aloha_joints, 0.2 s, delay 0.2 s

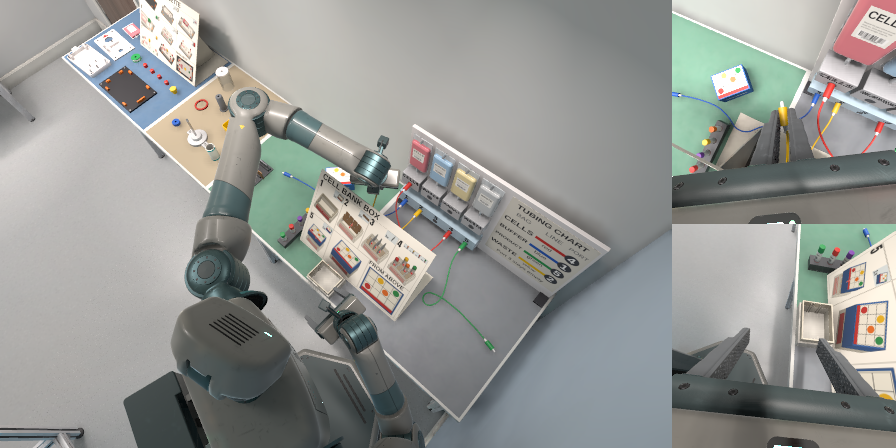R joints 21 3 -65 133 -141 98 -15, 250 183 962, -10 62 -78, 97 23 5, 104. L joints 96 58 -102 123 -113 92 113, 569 380 1074, 27 30 -92, 75 -67 0, 13. Torso joints 821. Camera 190 -171 2148, 17 42 -89, 85 -52 -8
[1.679, 1.017, -1.777, 2.142, -1.966, 1.606, 1.980, 0.10, 0.366, 0.049, -1.126, 2.328, -2.467, 1.706, -0.255, 0.82, 0.821]

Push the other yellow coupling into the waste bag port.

[1.620, 0.735, -1.759, 2.043, -1.984, 1.526, 1.887, 0.00, 0.362, 0.054, -1.130, 2.321, -2.471, 1.694, -0.263, 0.82, 0.825]
